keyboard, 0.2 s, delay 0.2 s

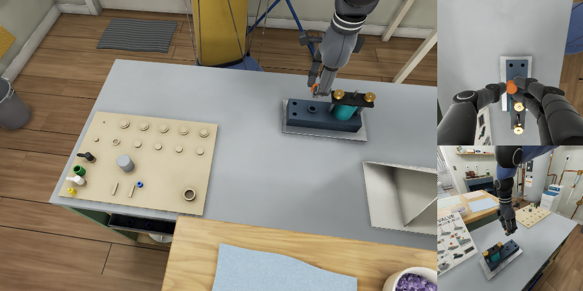R 250 520 463, 0 100 0, 21 0 98, 10, tips 0 -18 176, 15 16 178, -15 15 178. Base. Camera 704, -2 88 48, 100 2 0

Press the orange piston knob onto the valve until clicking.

> d39 r8 w2 q1 x10
